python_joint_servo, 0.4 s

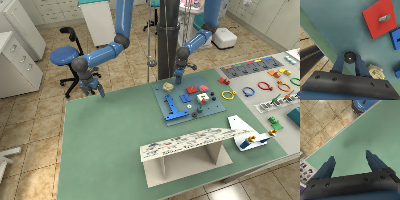R joints 24 15 88 0 -103 -24, 492 -397 86, 0 0 -100, 0 100 0, 94. L joints -32 -25 117 0 -93 -75, 252 110 22, 0 0 -100, 96 -28 0, 35. Torso joints 789. Base. Camera 1016 54 761, -61 -13 -79, -15 99 -4
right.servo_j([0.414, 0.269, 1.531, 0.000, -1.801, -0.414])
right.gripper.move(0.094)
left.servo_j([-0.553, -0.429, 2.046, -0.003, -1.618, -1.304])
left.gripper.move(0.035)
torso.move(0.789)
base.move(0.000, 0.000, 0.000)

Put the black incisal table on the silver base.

left.servo_j([-0.553, -0.433, 2.119, -0.003, -1.688, -1.304])
left.gripper.move(0.026)
